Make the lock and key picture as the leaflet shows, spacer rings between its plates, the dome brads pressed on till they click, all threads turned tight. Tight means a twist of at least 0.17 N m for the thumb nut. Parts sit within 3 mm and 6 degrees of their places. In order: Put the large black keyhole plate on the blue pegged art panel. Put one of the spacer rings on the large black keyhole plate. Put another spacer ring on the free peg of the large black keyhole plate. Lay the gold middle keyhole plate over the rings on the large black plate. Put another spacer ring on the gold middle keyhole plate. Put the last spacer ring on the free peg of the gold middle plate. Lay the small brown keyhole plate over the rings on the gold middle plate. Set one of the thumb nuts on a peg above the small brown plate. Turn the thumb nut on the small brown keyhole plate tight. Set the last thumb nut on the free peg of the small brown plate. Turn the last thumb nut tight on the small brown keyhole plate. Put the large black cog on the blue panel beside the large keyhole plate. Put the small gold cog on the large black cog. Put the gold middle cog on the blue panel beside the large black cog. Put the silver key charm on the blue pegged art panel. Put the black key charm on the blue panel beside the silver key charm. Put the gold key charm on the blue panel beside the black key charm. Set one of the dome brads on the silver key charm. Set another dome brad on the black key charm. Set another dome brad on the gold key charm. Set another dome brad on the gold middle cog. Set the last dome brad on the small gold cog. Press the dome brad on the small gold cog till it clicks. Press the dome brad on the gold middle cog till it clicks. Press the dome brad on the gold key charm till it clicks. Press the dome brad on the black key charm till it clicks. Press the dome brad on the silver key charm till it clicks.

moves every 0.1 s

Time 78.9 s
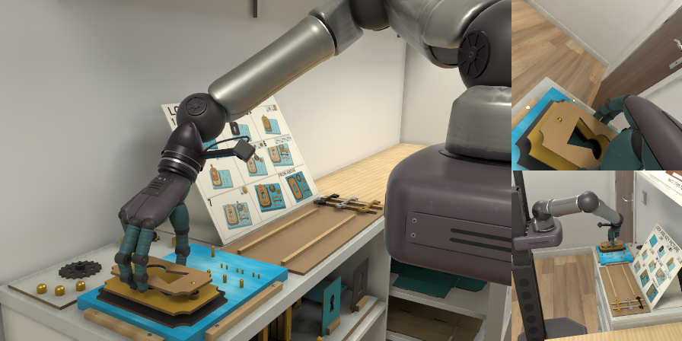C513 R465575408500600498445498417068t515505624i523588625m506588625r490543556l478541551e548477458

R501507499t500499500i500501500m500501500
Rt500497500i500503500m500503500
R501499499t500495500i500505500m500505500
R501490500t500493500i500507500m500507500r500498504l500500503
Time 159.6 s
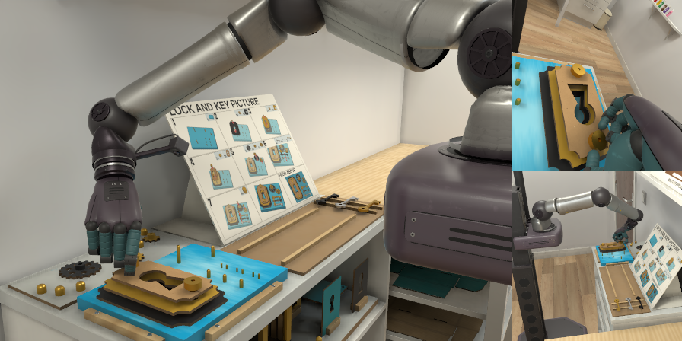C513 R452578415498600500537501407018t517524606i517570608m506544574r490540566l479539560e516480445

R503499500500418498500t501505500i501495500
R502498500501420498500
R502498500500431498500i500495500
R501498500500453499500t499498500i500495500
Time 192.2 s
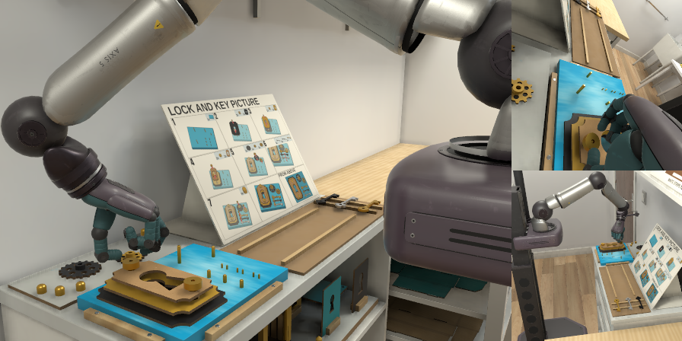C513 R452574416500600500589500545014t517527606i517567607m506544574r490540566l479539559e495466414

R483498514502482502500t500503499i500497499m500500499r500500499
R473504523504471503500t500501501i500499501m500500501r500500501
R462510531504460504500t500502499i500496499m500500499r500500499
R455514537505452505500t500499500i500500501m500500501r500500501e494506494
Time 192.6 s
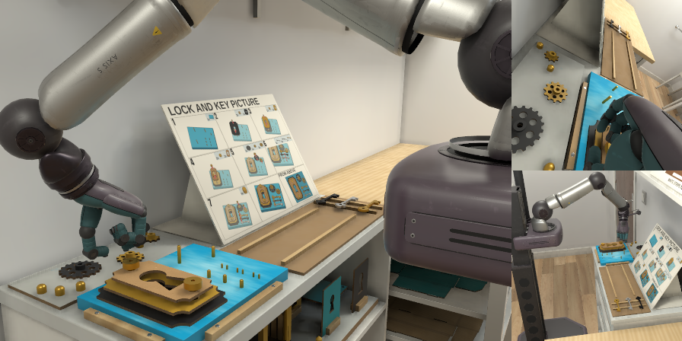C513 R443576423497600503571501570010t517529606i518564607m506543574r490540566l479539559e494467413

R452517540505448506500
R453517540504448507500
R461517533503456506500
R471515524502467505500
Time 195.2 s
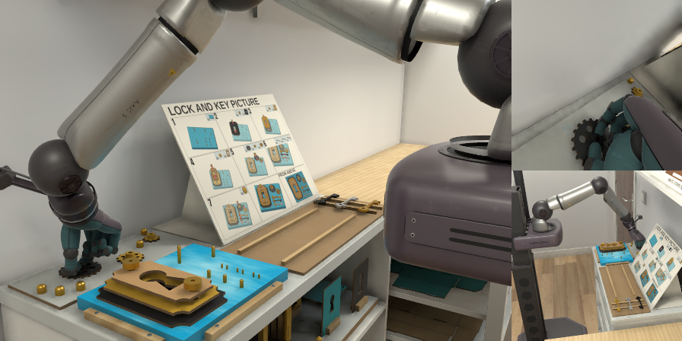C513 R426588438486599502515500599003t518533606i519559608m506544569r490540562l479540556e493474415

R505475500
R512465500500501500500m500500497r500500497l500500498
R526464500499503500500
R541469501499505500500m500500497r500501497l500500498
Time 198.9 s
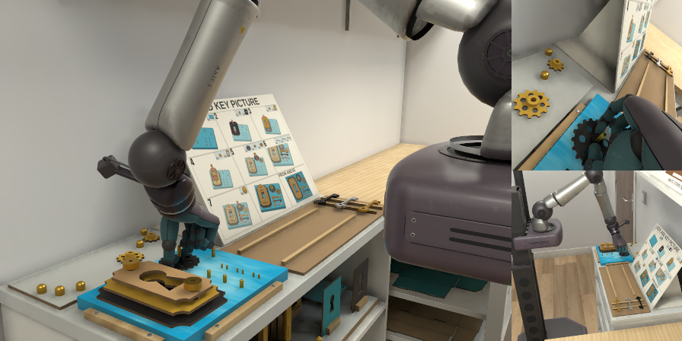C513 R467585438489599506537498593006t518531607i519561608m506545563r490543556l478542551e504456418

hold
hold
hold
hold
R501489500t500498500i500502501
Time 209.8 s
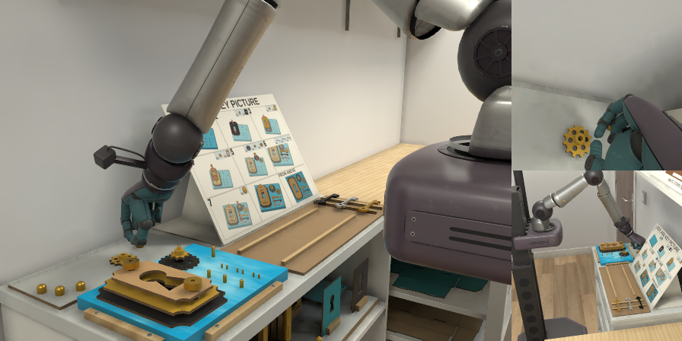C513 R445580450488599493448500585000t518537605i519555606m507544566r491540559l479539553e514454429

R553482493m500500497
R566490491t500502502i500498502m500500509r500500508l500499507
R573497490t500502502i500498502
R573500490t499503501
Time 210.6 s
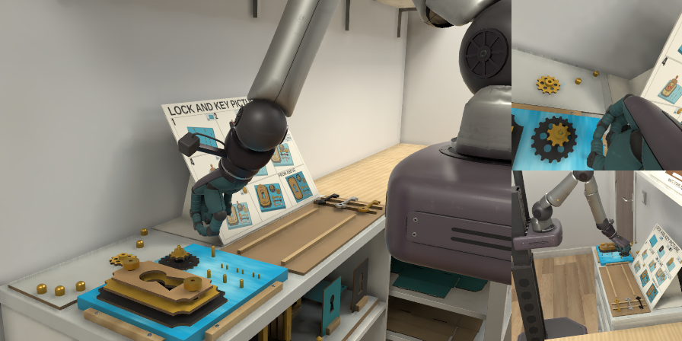C513 R476576446488599493449500586000t518540606i519552608m507544574r490540566l479539559e535445436

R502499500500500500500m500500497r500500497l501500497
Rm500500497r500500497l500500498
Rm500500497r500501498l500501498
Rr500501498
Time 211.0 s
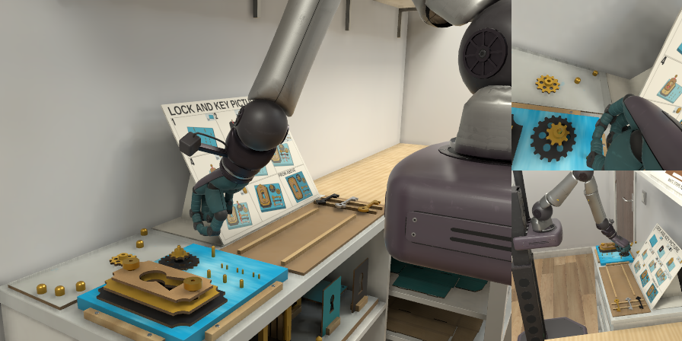C513 R477576446488599493449500586000t518540607i520551608m507544570r490541562l479540556e535445436

hold
hold
Rl500500499
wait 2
R491499500
R480499501t500499499i499501499m500500501r500500501l501500501
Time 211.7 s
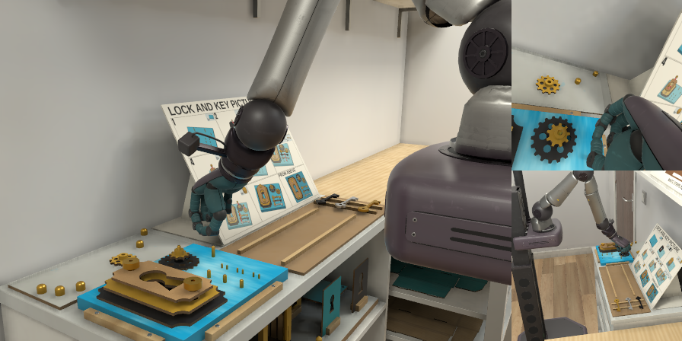C513 R475576446488599493448500586000t518540607i520551608m507544569r490541561l478540555e535445436

R462500501t500493500i499508500m500500504r500499503l501499503
R447500502t500489501i498513500m499500505r500498504
R436500502i498512500m500499503l500499503
R431500502500499500500t500494501m500500502r500500502e456514478
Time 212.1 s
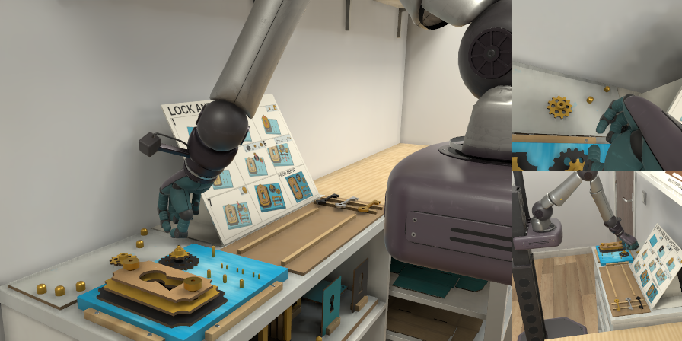C513 R459576447488599493449500586009t518530607i518564608m506543573r490539565l479539558e525447431

R436505502t500498499m500500501l500500502
R445511502r500501501
R462517501
R477520500
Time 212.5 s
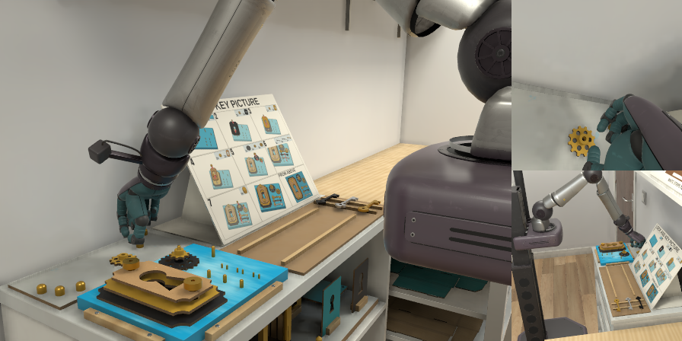C513 R444579448489599492448501585011t518529606i517566608m506543574r490540566l479539560e513453426

R490516500
R496509500
hold
hold
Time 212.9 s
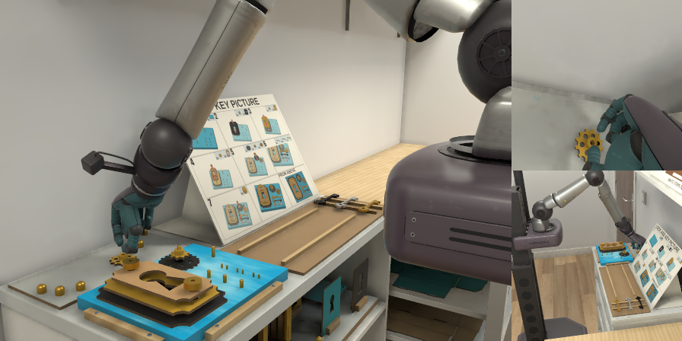C513 R441583448488599493448500585011t518529606i517566608m506543574r490540566l479539560e510457427

hold
hold
R501504501
R501509501
R501513501
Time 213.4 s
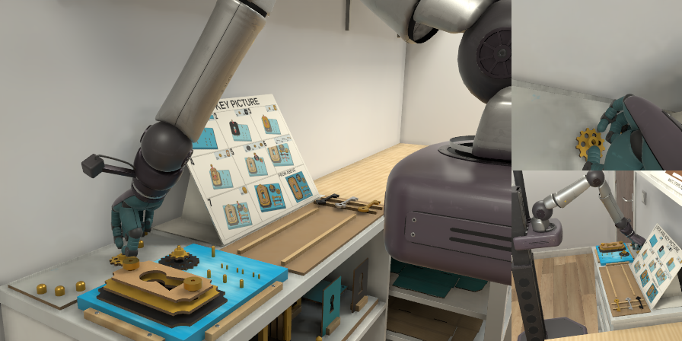C513 R441585448488599493448500585011t518529606i517566608m506543574r490540566l479539560e510458427

R501513501t500505500i501495500
R502509500
R502505500i501495500
R501502500i500495500
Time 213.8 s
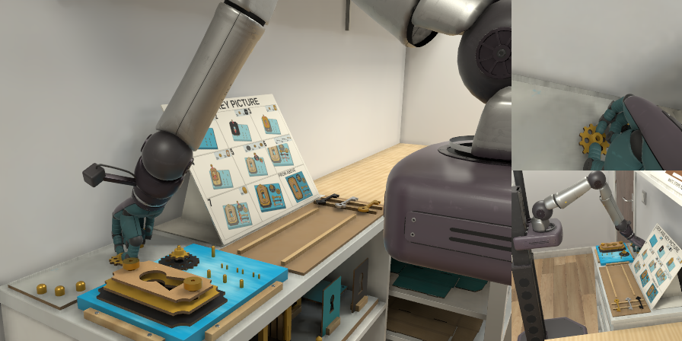C513 R441588448488599493448500585004t518533606i518560608m506543574r490540566l479539560e509461429

Rt500497500i499500500
Rt500499499i500498499m500500499r500500499l500500499
Rt500502498i500497498m500500497r500500497l500500497
Rl501500497
Ri500496499m500500497r500500497
R501499500t500502500m500500497r500500497l501500498
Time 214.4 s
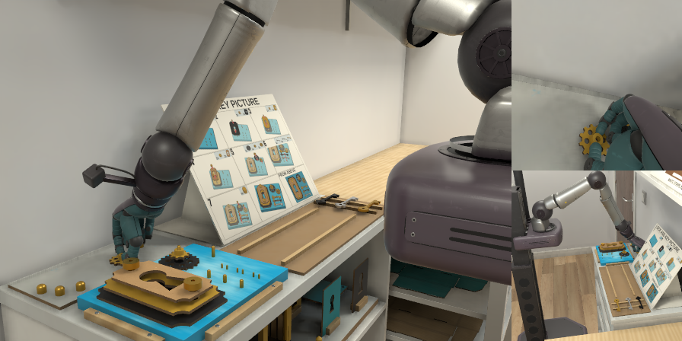C513 R441588448488599493448500585004t518533605i518559607m506543571r491540563l479539557e509461429

R501494500t500503500i501496499m500500497l500500498
R502488500t500503499m500500497r499500497l500500498
R505476499t500504498i501495498m500500497r499500497l500500498
R511467499i501494498m500500497l500501498
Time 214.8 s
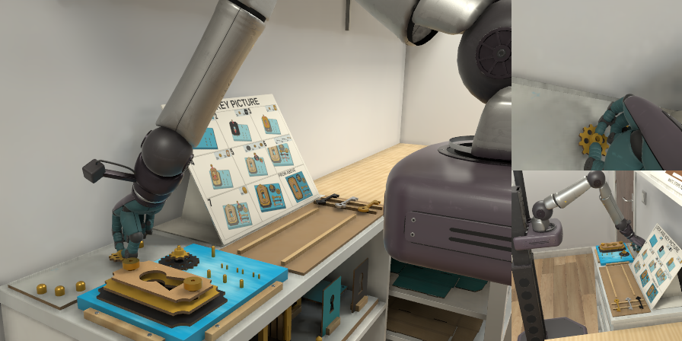C513 R441585448488599493448500585003t518533606i519559608m506544567r490540559l479539554e509459428

R525467498500501500500m500500497r500501498l500501498
R540472497500502500500
R557483496500504500500m500501498r500501498l500501498e536475510
R570491495500504500500
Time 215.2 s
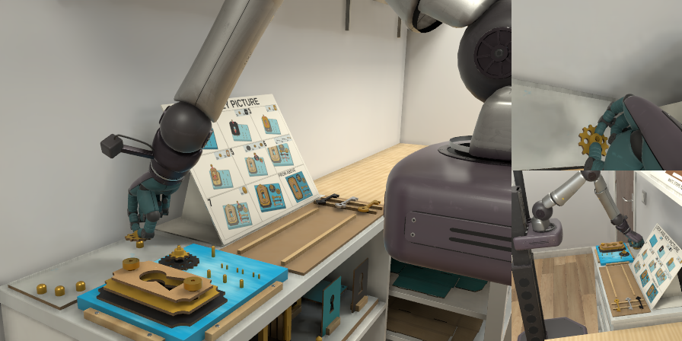C513 R448577447488599493449500586003t518533606i519559608m506544564r490541558l479540552e517449426

R577497495500505500500
R577500494500504500500m500501499r500502499
R564503495500504500500
R548506496
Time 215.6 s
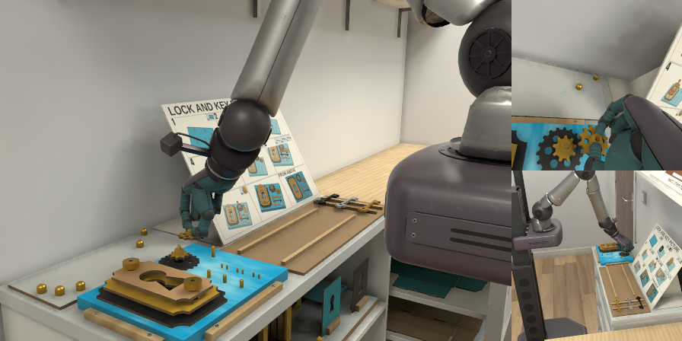C513 R472576446488599494453499588004t518533606i519559608m506545563r490542556l478541551e530445432

R529505497
R515504498
hold
hold
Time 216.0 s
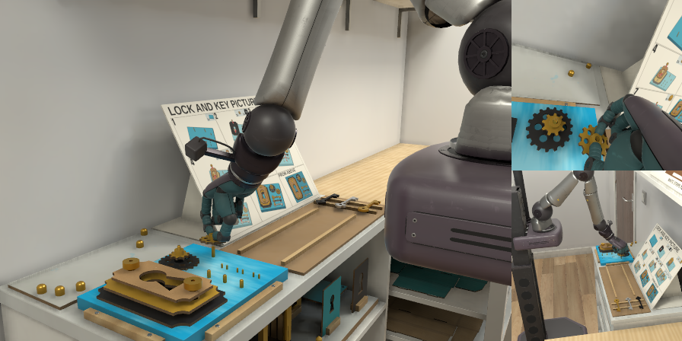C513 R481577445487599494455500589004t518533606i519559608m506545562r490543556l478541551e533445435

hold
hold
R501502499502499500500
R500504499504499500500
R500505499505499501500
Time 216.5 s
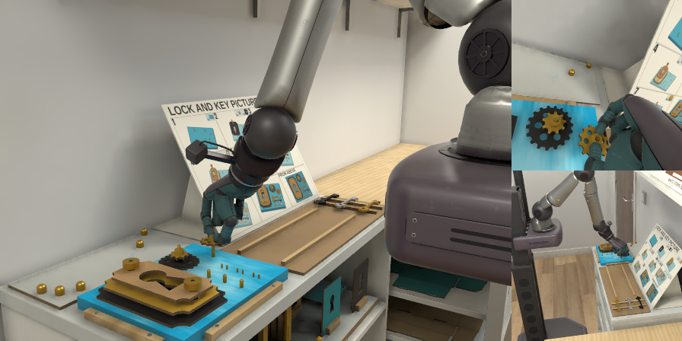C513 R481578445488599496454498589004t518533606i519559608m506545562r490543556l478541551e533446435

R500504499505499501500e495510507
R500504499e497509507
R501505499
R501508499
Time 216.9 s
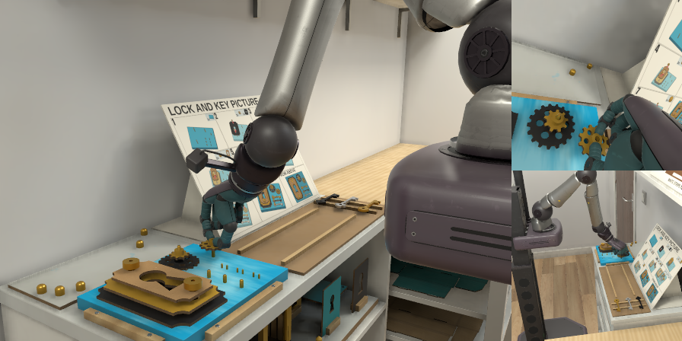C513 R481580445487599499454494588004t518533606i519559608m506545562r490543556l478541551e531449437

R501509500501500500500
R501511500
R501512499t500503499i500496497
R501509500t500501500i500498499
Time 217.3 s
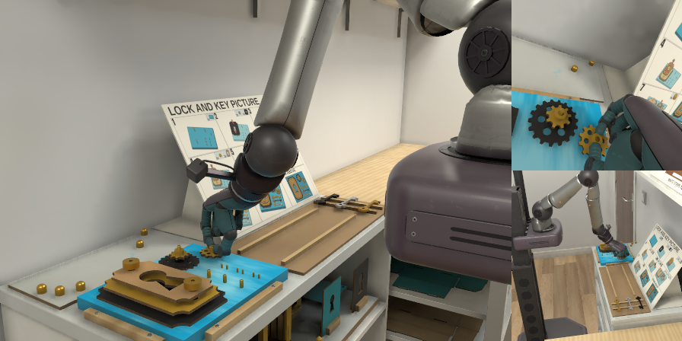C513 R481584445487599500453494588004t518533606i518559608m506545562r490543556l478541551e530452439

Rt500499500i500501500
R501502500t500497500i500503500
R501499500t500496500i500504500
R501492499
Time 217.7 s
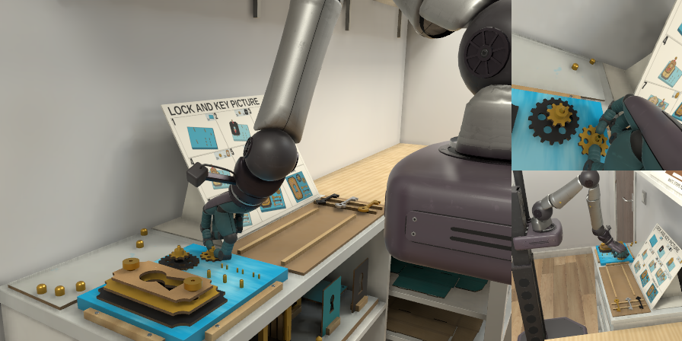C513 R481584445487599500454494588009t518530606i518563608m506545562r490543556l478541551e529454440

R500484499t500498500
R500478499t500501500i500502500m500499504r500499504l500500502
R501477499t500501500i500501500m500498507l500499503
R501482500m500499508r500498507l501498506
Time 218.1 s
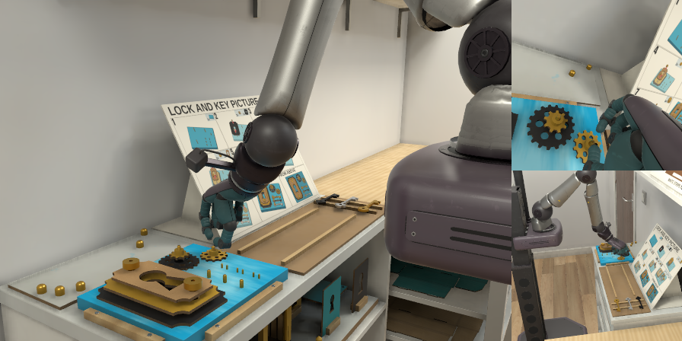C513 R481578445487599500454494588009t518530606i518564608m506544568r490542559l478540553e531448437

Rm500500507
Rr500500503l500500503
Rm500500503r500500502l500500502
Rr500500502l500500502
hold
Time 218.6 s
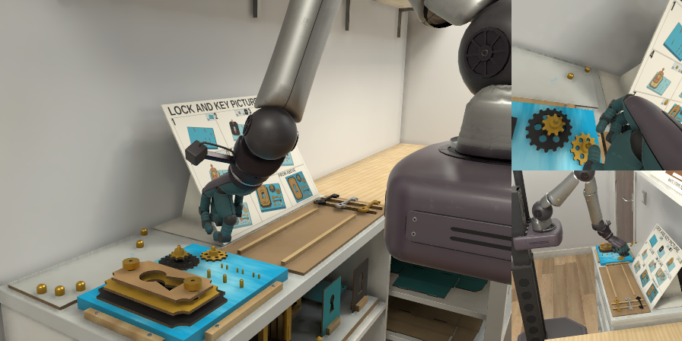C513 R481577445487599500454494588009t518530606i518564608m506544574r490541565l478539559e532446435

Rr500500501
Rt500497504i498504505
Rt500486514i497516515
Rt501475518i497531516
Rt499466512i499534508r500500501
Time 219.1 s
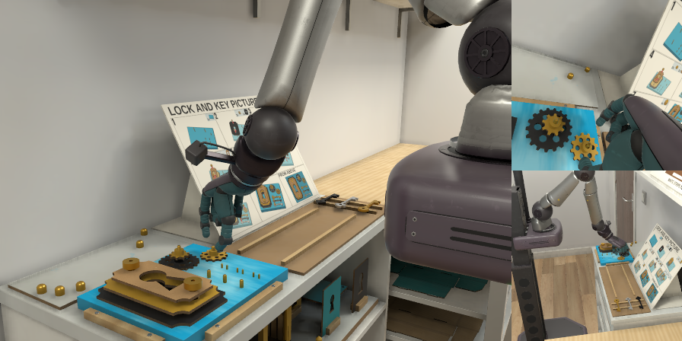C513 R481577445487599500454494588032t518516620i515583624m506544574r490541565l478539559e532446435

Rt499472503
Rt497484498i501509498
Rt498494498
hold
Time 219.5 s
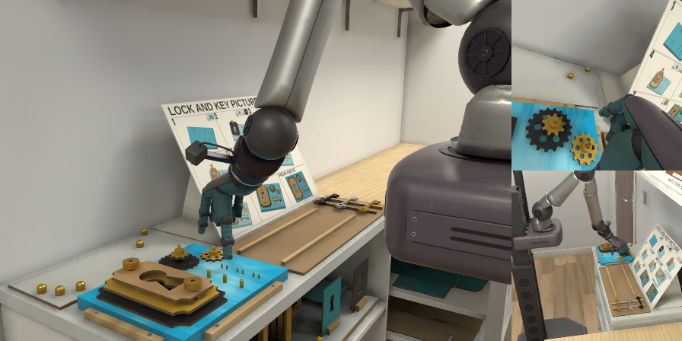C513 R481577445487599500454494588069t516489623i515603625m506544574r490541566l478539559e532446435

hold
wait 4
R505500505500499500500t500514502i500492501
R510500511500498500500t500517501i500488500
R518500520500496499500t500515501
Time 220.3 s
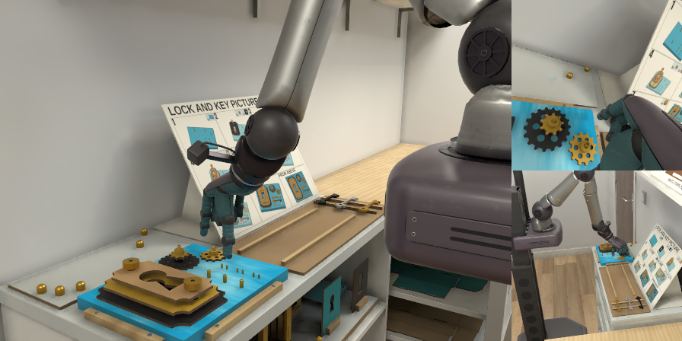C513 R482577446487599500453494588054t515499625i515594627m506544574r490541566l478539559e533446435

R525500528500495499500t500511500i500496498e530499513
R532500536500494498500t499514500i499491499e538499515
R535501541500494498500t500514500i500487500
R537501543500493498500t500511500i500487500
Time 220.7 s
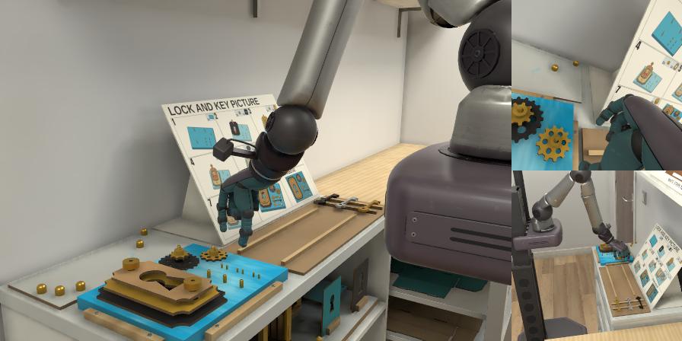C513 R490577456489599499448495585032t515516625i515582625m506544574r490541566l478539559e543445440

R538501544500493499500t500509500i500488500
R539501544500492499500t500508500i500488500
R539501544500492499500t500509500i500489500
R539501544500492498500t500501499i500497499
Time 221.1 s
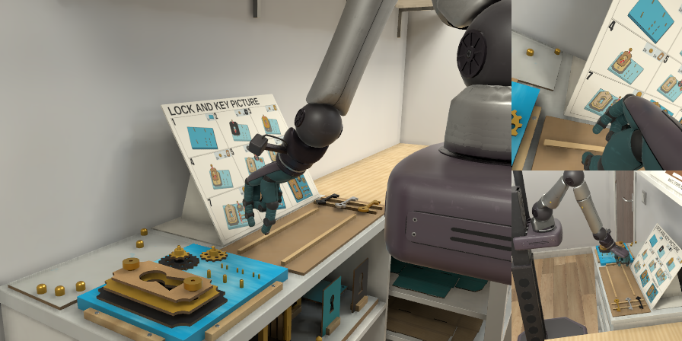C513 R501578470491600498441496580014t515526625i515567625m506544574r490541566l478539559e558446444

R538501544501493498500t501507498i501493498m500500498r500500497l500500498
R538500544501493498500t500501500i500499500m500500501r500499500l501500500
R539501544501493498500t500505500i500495500m500500499r500500499l501500500
R539501544501493498500t500506499i500494499m500500497r500500497l500500498
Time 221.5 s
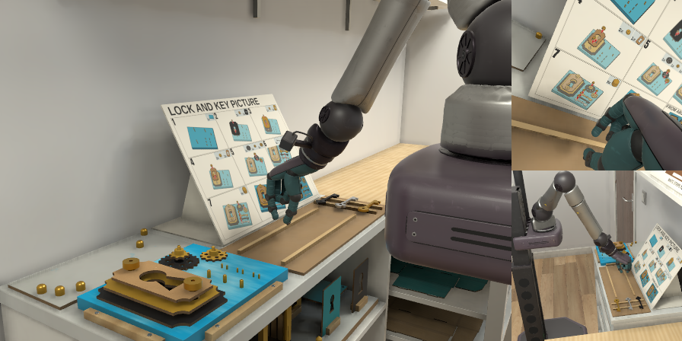C513 R513578484493600498434497575008t515530624i516563625m506544574r490540565l479539559e574450447

R539501544501493498500t500501501i500500501m500500501r500500501l500500501
R539501544501493499500t500501500i500500501m500500501r500500501l500500501
R539500544501493499500t500497501i500503501m500500503r500500502l500500502
R539500544501493499500t500498500
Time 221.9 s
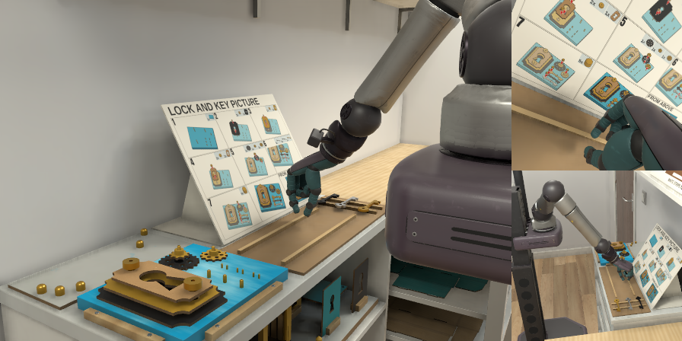C513 R525579498495600499428498570005t515533624i516561625m507544574r490540565l479539559e591458448

R538500544501493498500
R538501544501493498500
R538501544501493498500
R539501543501493498500e529538500
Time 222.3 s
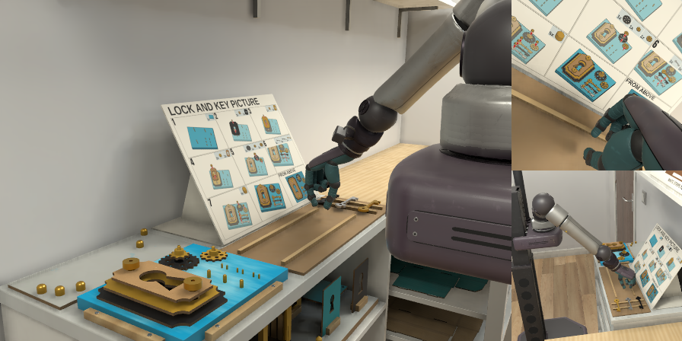C513 R537579512498600499423499564007t515531624i516562625m507544575r490540566l479539559e605469448

R538500542501492499500e523538501
R536500540501493499500e516535502
R532500536501494499500e510531503
R526501528501495499500e505525504
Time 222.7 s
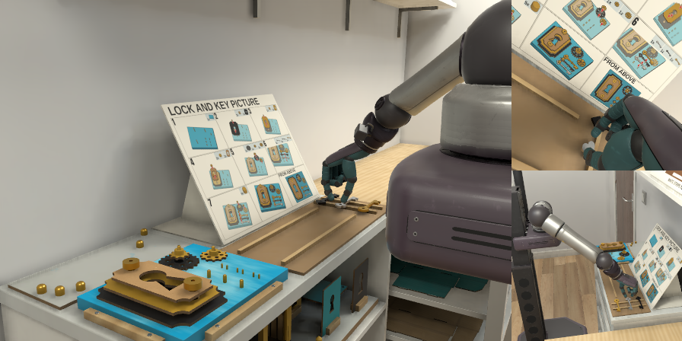C513 R548580525499600500418499558007t515530624i516562625m507544575r490540566l479539559e611480448

R518500520e502519504
R511500512
hold
hold
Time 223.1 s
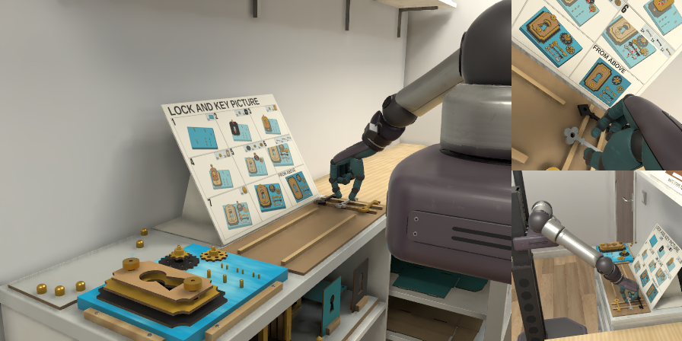C513 R553580531500600500417500555007t515530624i516562625m507544575r490540566l479539559e612485449

hold
R500499499
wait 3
R499499498
hold
hold
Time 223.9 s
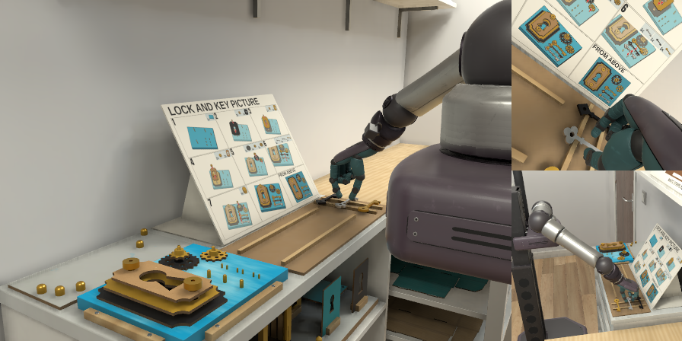C513 R553580531500600500417500555007t515530624i516562625m507544575r490540566l479539559e612485449

R499499498
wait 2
R500499499
hold
R500501499500499500500
R501505499
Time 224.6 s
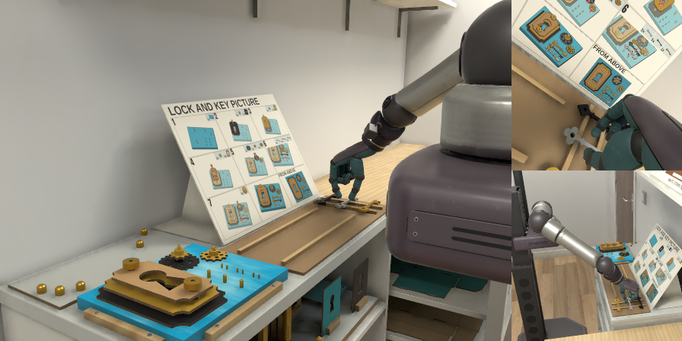C513 R553580531500600500417500555007t515530624i516562625m507544575r490540566l479539559e612485449

R501508499
R501510500
R501508499t500505500i500496500
R500505499
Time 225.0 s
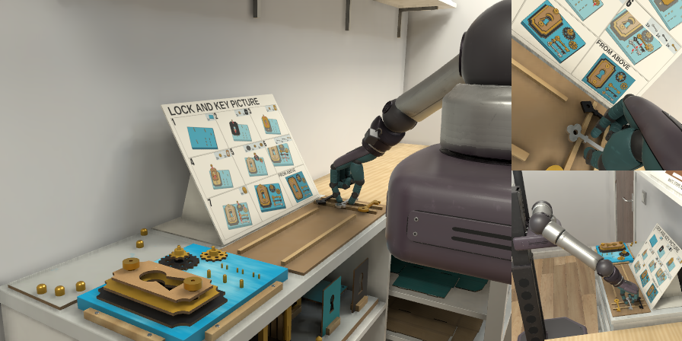C513 R553583531500600500416500555004t515533624i516561625m507544575r490540566l479539559e612487450

R500503499t500505500i500496500
R500501499t500504500i501495500
Rt500504500
Rt499504500i500495500
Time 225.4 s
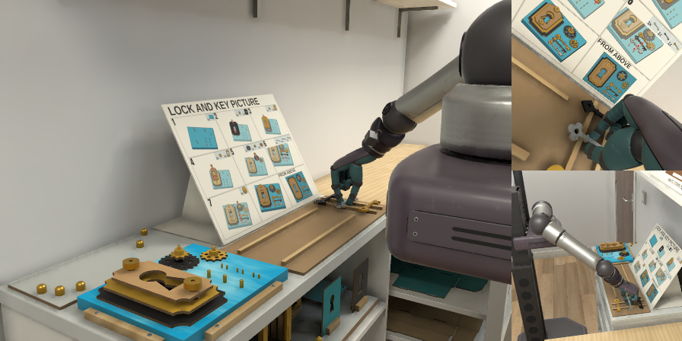C513 R553584531500600500416500555000t515537624i517556626m507544575r490540566l479539559e612488450

Rt499500500i500498500
Rt500504498i500495498m500500499
Rt501509497i501491496m500500497r500500497l500500497
R500497499t502512496i502490496l501500497
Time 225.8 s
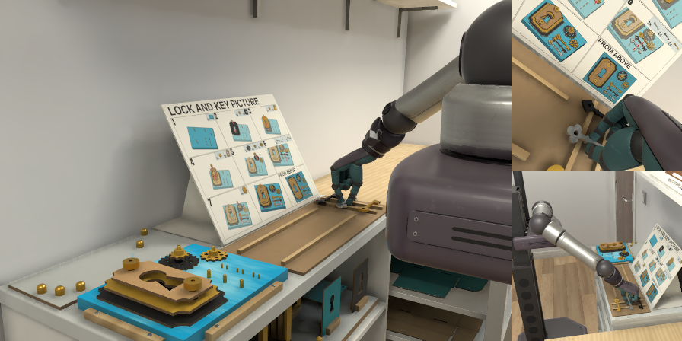C513 R553584531500600500416500555000t515538624i516554625m507544573r490540564l478539558e612488450

R500491499m500500497r500500497
R498485496i502490496m500500497r500500497l501501498
R496481490m500500497l500500498
R490482478m500500497r500500497l500500498
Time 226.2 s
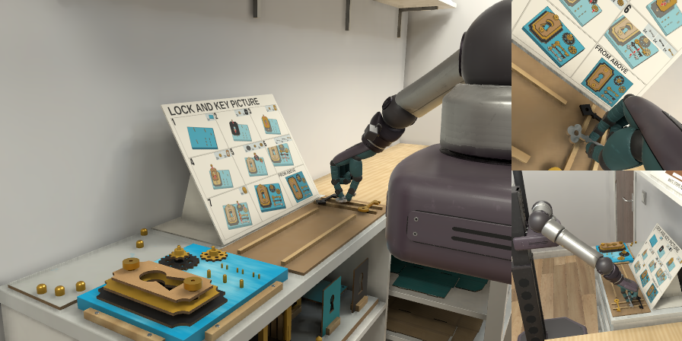C513 R552580530500600500416500555000t515538624i517554625m507544569r491540561l479540555e612485449

R482488462m500500497r500500497l500500498
R474493447
R468497436m500500497r499501498l500501498
R465499429
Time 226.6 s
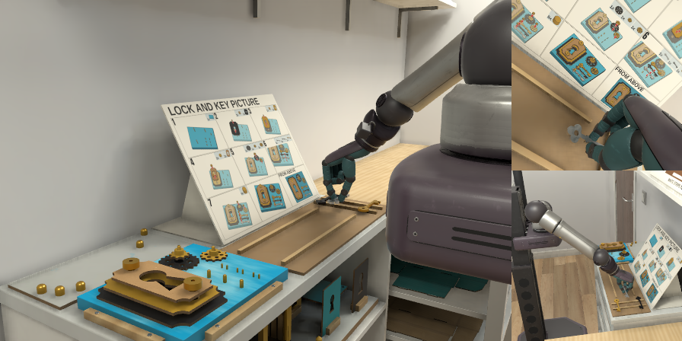C513 R544578514500600500416500555000t515538624i517554625m507544566r490541558l479540553e612475446

R463499426m500500497r500501498l500501498
R463500424
R463499424
R463499424499500500500m500501499r499502499l500501500
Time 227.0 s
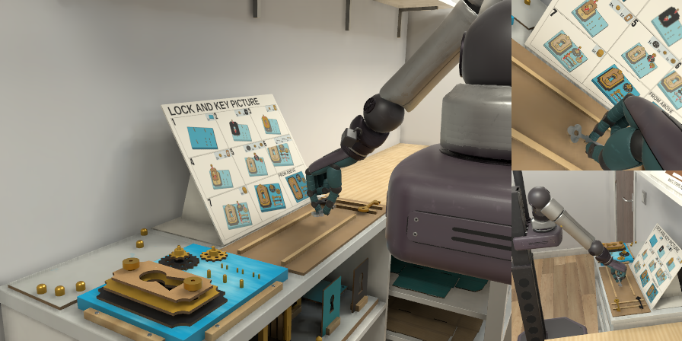C513 R533578491500600500416499555000t515538624i517554625m507544563r490541556l478541551e605461444

R463499424
R464499425
R464499425
R464499425
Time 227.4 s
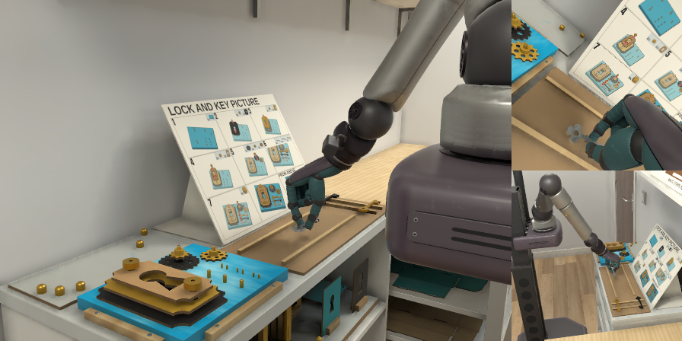C513 R521578468499600500416500555000t515538624i517554625m507545563r490543556l478542551e589450443

R464500425
R464500425
R464499425500500499500
R464499425
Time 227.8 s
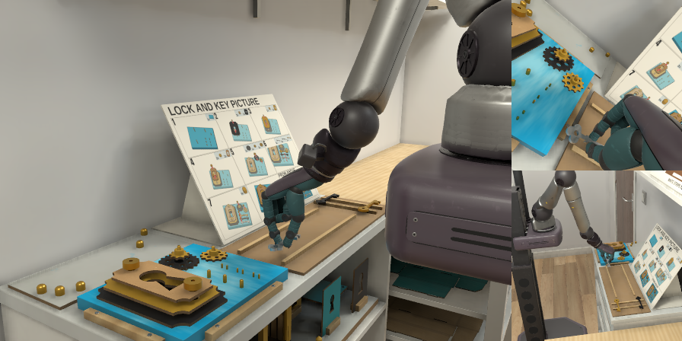C513 R509578444500600499416500555000t515538624i517554625m507545563r490543556l478542551e567445443

R465499427e428501492
R469500434e436505492
R476500446e448507492
R484500463e463506493
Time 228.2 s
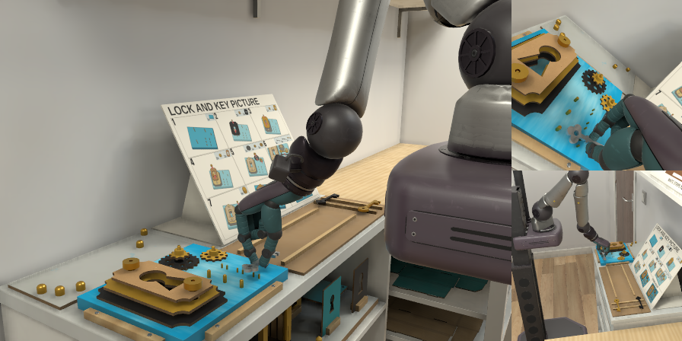C513 R499578425500600500416500555000t515538624i517554625m507545563r490543556l478542551e546445441

R492499479e480504494
hold
R500499496500500500500
hold
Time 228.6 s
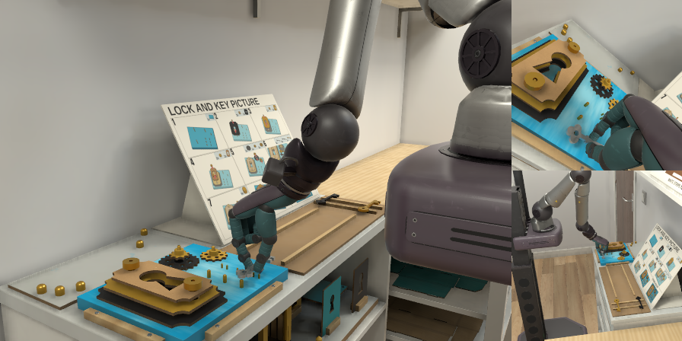C513 R498578421500600500416500555000t515538624i517554625m507545563r490543556l478542551e541446439

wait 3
R501500500
R501500501t503511496i501491497
hold
hold
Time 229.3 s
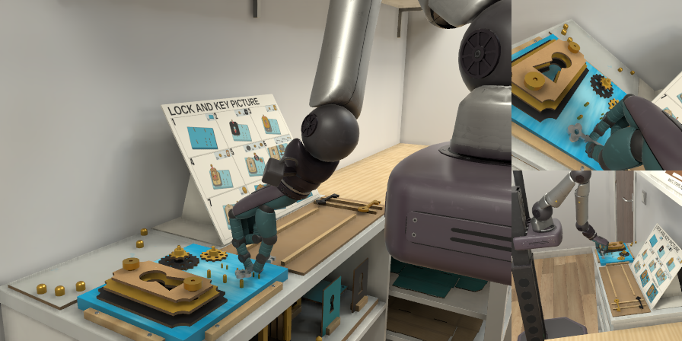C513 R498578421500600500416500555000t516539624i516555625m507545563r490543556l478542551e541446439

hold
R500502500501501500500
R500505499
R500506499
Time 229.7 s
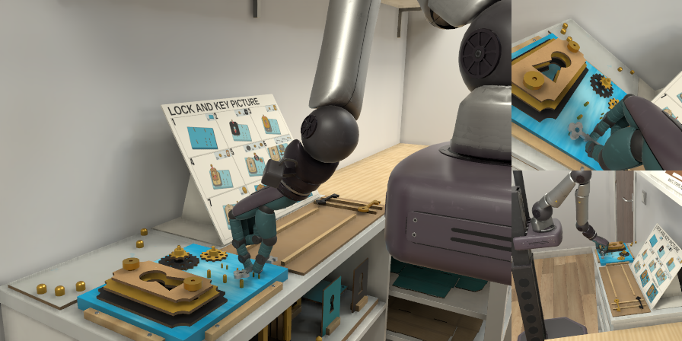C513 R498578421500600500417500555000t516539624i516555625m507545563r490543556l478542551e541447440

R500506499501500500500t501509497i502489496
R500506500
R501506500t500507498i501491497
R501505500t500503499i500497499
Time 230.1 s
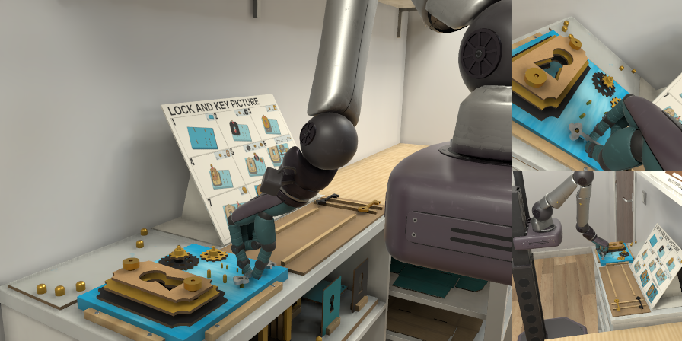C513 R497580421501600501417500555000t516539624i516555625m507545563r490543556l478542551e539449441

Rt501499500i500501500
Rt501497500i500504500
Rt500496500i499505500
hold
